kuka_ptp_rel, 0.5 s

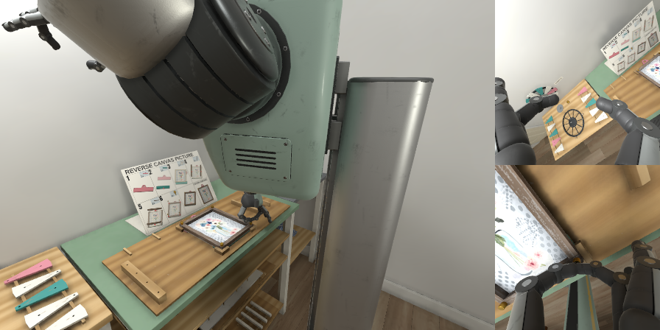R joints 57 84 -121 116 -28 -28 -114, 214 -434 46, 1 -2 -100, -76 -65 0, 0, tips 0 -8 127, 23 86 141, 0 3 129, -23 83 143. L joints 146 33 -99 128 -62 2 -146, 499 11 665, 68 -34 -65, -73 -45 -52, 53, tips 0 36 132, 23 -103 129, 0 -34 134, -23 -102 129. Torso joints 916. Base. Camera -32 434 611, 28 -91 -32, -95 -30 2

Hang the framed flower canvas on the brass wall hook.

R: PTP_REL {A1 2.00, A2 4.53, A3 2.59, A4 4.63, A5 -5.41, A6 -0.34, A7 0.70}
R: GRIP(19.9)
R: SET_thumb({thumb_x 0.0, thumb_y -23.1, thumb_z 9.7})
R: SET_index({index_x 0.0, index_y 16.2, index_z -12.2})
R: SET_middle({middle_x 0.0, middle_y 33.3, middle_z 15.6})
R: SET_ring({ring_x 0.0, ring_y 18.9, ring_z -12.4})
L: PTP_REL {A1 -0.12, A2 -0.11, A3 -0.08, A4 -0.11, A5 0.05, A6 -0.10, A7 -0.06}
L: GRIP(53.3)
